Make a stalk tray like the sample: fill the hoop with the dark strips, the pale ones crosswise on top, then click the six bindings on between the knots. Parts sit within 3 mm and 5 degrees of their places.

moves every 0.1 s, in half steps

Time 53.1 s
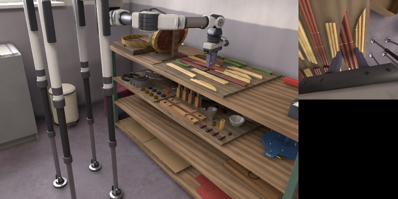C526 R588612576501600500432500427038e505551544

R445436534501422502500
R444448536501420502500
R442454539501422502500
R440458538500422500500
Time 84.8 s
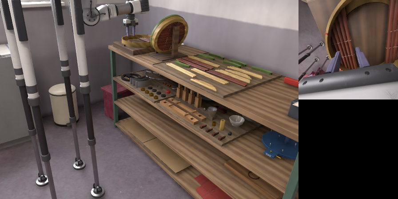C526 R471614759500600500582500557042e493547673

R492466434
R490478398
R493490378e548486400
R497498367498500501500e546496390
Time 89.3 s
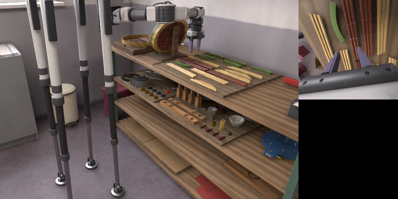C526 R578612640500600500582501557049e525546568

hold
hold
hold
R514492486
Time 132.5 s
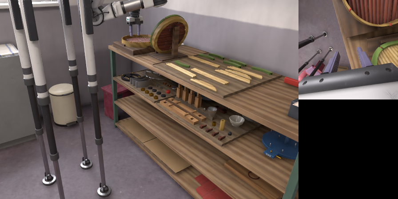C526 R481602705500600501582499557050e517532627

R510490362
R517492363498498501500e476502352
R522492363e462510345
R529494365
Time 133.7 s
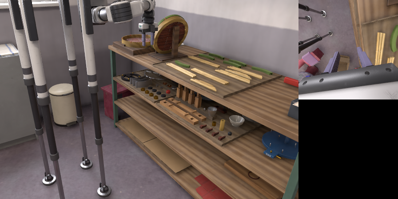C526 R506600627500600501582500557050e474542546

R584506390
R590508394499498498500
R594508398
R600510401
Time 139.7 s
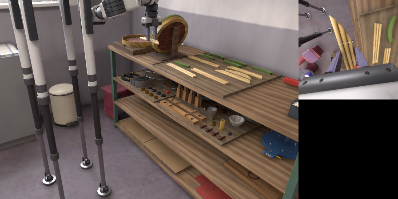C526 R508590624501600499582500557038e468535544

R441496626
R445500629503502501500
R450504631503512501500
R455508633503528501500e611482623
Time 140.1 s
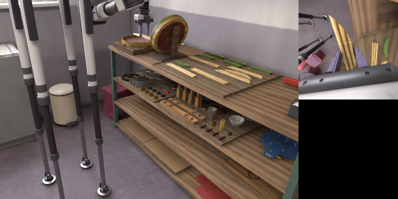C526 R497590650500600500584500554038e488527561

R462512633500546500500e611500634
R467516635500560500500e603512646
R473518634502568499500e580498647
R478522635502570499500e568514649
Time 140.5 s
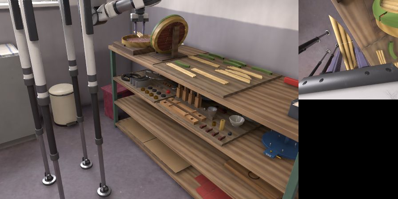C526 R490593676500600499598500519038e508526589

R486524633502570499500e552518647
R492528638502570499500
R500530636502570499500
R506532636502570499500
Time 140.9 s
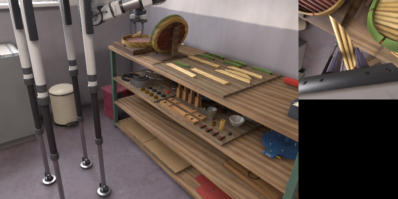C526 R488599703500600499596500471038e516528619

R516532634504570498500
R524534631502568499500
R535538628502566499500
R548540621502560499500
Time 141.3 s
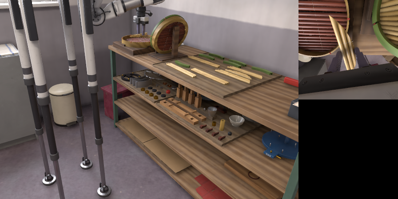C526 R493606729499600499572500430038e514531644

R556540600504542498500
R555538577504522498500
R541536546502508499500
R522532521
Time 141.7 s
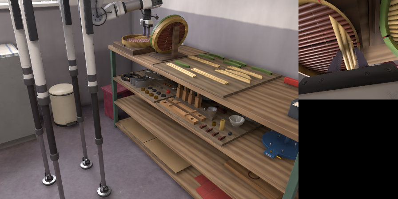C526 R502614745500600500556500417038e512538657

R509520505
hold
hold
hold
R503504501
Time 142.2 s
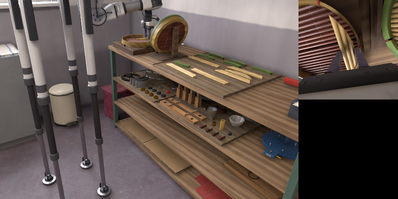C526 R504616745500600500556500417038e512539658

R503510501
R500516500
R500522500
R500530500
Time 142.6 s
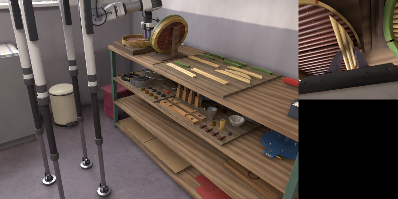C526 R504618745500600500556500417038e512541658

R500536500
R500530500
R500516500
hold
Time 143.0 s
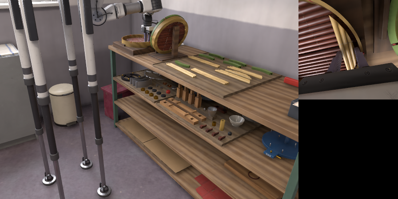C526 R504625745500600500556500417038e512544659

R500502500
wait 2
R500500500500500500510
R500500500500500500504
hold
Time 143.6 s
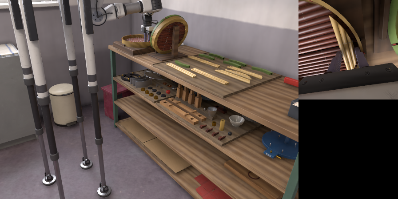C526 R504625745500600500557500417046e512544659

hold
hold
hold
hold
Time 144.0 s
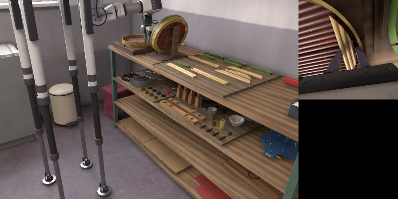C526 R504625745500600500556500417042e512544659

hold
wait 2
R500490500
R498476501
R497464503
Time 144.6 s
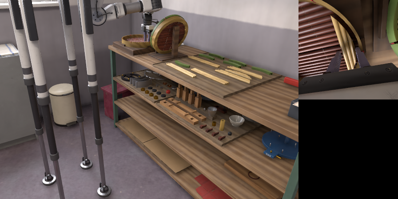C526 R504622745500600500556500417042e512543658

R496460506
R496460506
R494460500500500500507
R481458475
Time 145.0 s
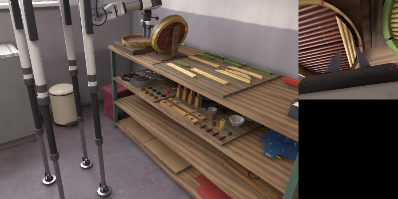C526 R503615746500600500556500417042e511539658

R465458445500502500500
R450462415500510500500e514462429
R440470395500516500500
R439476382498524501500
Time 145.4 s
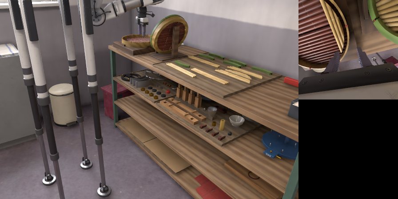C526 R492606728501600501550500413049e514531645

R441478377498528501500e514486403
R449480376498530501500e512498398
R456484373499532503500e505498392
R468486368498532501500e501510383
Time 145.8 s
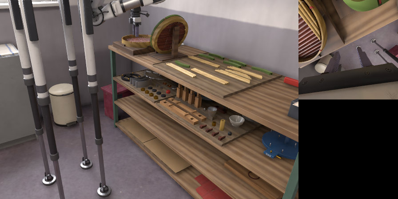C526 R483603707501600501533501406049e516527625

R479486366498532501500e494514370
R501488366498532501500e478508358
R522492370499532503500
R547498377499532503500
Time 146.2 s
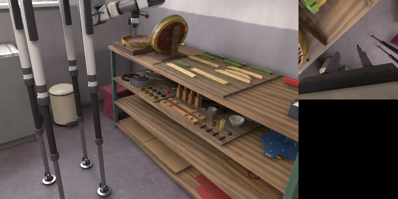C526 R482600680501600501512501401049e512529596

R569504389498530501500
R591508406498530501500
R606512422498532501500
R619514436500532500500
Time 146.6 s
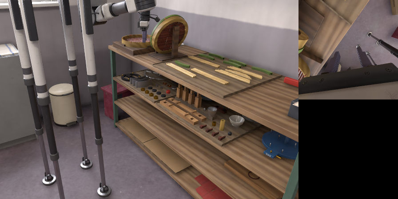C526 R499601660500600501490500400049e500532571

R624516449500532500500
R629518462499532498500
R631520472499530498500e510522504
R632522480499528498500e523528519
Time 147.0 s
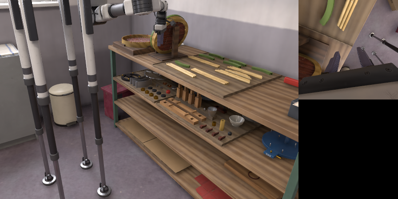C526 R527605651500600500466500406049e497535566

R630522485499524498500e528526525
R617522491499516498500e531522533
R598520496499508498500e528520532
R569520500e521516524
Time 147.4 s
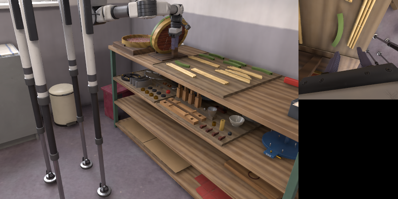C526 R547609648500600500457500410049e503540572

R544518501
R520510502
R507504501
hold
hold
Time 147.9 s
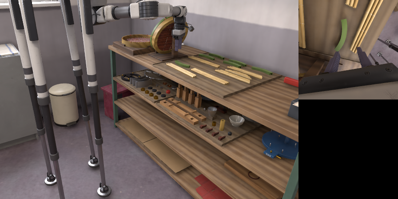C526 R553612648500600500457500410049e504542574

B503498500
B511491500
B523482500
B535473500
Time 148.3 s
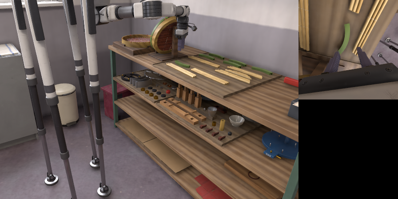C526 R560611648501600500457500410049e510542574

B544466500
B549463500
B549463500
B545466500
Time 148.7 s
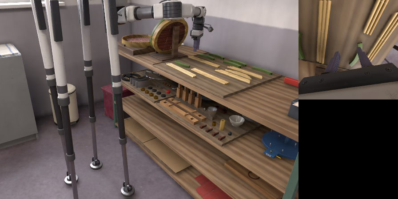C526 R585612647500600500457500410049e533542573

B537471501
B527479501
B514489500
hold
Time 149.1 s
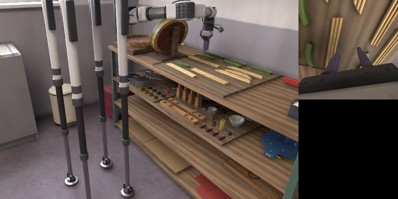C526 R598612647500600500457500410049e548542573

hold
hold
hold
hold
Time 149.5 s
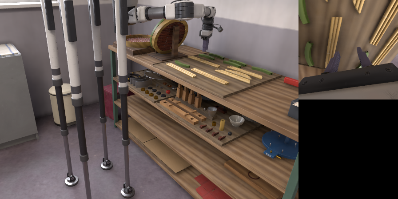C526 R596612647500600500457500410049e548542573

hold
R501498497
R513492490
R531486476500502500500
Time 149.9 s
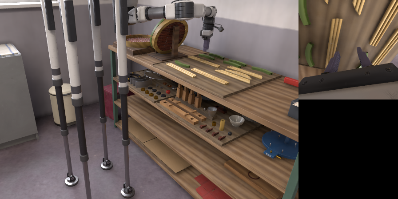C526 R598611646500600500457500410049e548542573

R559488454500512500500
R581494434500522500500
R596498424500530500500
R602500421502534499500
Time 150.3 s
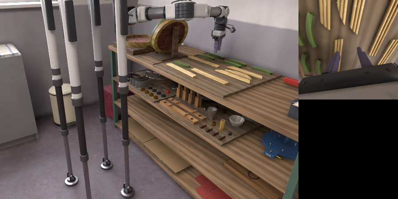C526 R615609632500600500443500418049e548542573

R605504418502536499500
R603512419499538498500
R600528422499536498500
R592544430499534498500
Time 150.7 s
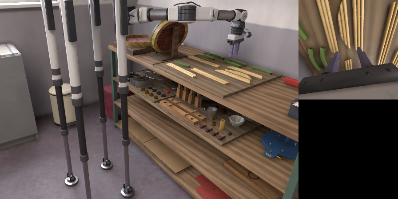C526 R635613616499600501424500435049e552546578

R569564448499526498500
R544570469499516498500
R520562485
R508542494499502498500
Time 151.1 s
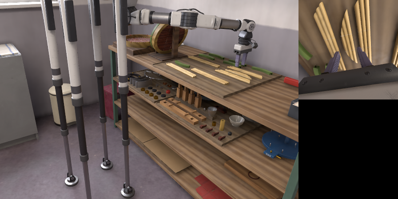C526 R642625610499600501418500442049e556555586

R503522501
hold
hold
hold
hold
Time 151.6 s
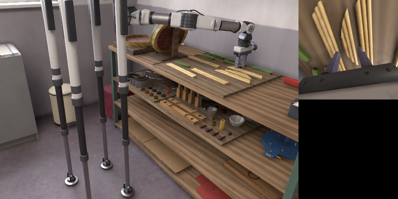C526 R643627610500600500418500443049e557556586

hold
hold
R498500501
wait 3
R503514490
